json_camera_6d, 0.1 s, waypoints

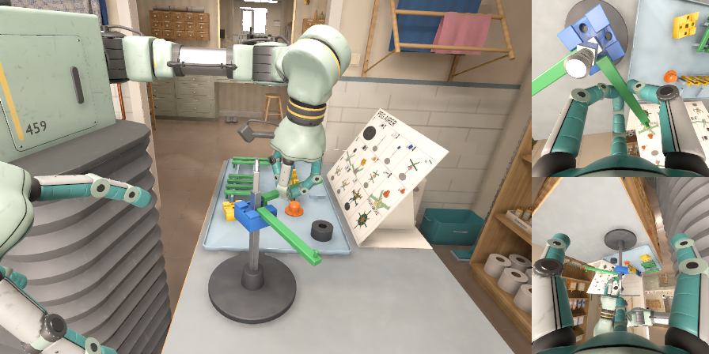R -167 87 273, 26 54 80, -51 -63 59, 142, tips 0 -82 147, 71 41 146, -71 41 146. L 41 27 560, -13 81 58, -57 -54 62, 8, tips 0 19 146, 5 -7 141, -6 -7 142. Base. Camera 471, 5 -90 -43
{"right": {"position": [-0.167, 0.087, 0.273], "rotation": [-0.816, 0.567, -0.111, -0.514, -0.626, 0.586], "gripper": 0.142, "thumb": [0.000, -0.082, 0.147], "index": [0.071, 0.041, 0.146], "middle": [-0.071, 0.041, 0.146]}, "left": {"position": [0.041, 0.027, 0.560], "rotation": [-0.814, 0.245, -0.527, -0.566, -0.538, 0.624], "gripper": 0.008, "thumb": [0.000, 0.019, 0.146], "index": [0.005, -0.007, 0.141], "middle": [-0.006, -0.007, 0.142]}, "base": [0.000, 0.000, 0.000]}

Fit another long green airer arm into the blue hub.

{"right": {"position": [-0.167, 0.087, 0.273], "rotation": [-0.816, 0.567, -0.111, -0.515, -0.625, 0.586], "gripper": 0.142, "thumb": [0.000, -0.082, 0.147], "index": [0.071, 0.041, 0.146], "middle": [-0.071, 0.041, 0.146]}, "left": {"position": [0.041, 0.028, 0.560], "rotation": [-0.814, 0.244, -0.527, -0.566, -0.538, 0.625], "gripper": 0.008, "thumb": [0.000, -0.006, 0.132], "index": [-0.013, 0.007, 0.126], "middle": [0.013, 0.007, 0.125]}, "base": [0.000, -0.001, -0.001]}
